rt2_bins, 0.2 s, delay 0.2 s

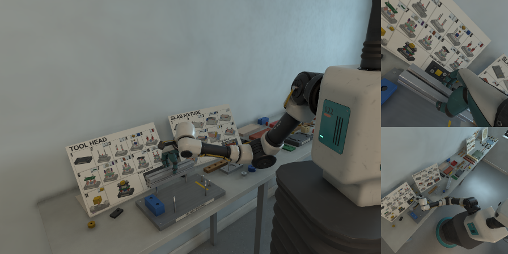R 443 -471 123, 0 0 -100, 52 -86 0, 38, tips 15 20 124, 23 73 125, 6 73 125, -10 43 56, -22 42 51. Base. Camera 455 477 664, -11 -93 -35, -99 13 -4

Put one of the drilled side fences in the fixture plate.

0 128 128 124 128 128 128 191 128 128 128 128 128 128 128 128 128 128 128 128 128 128 128 128 128 128
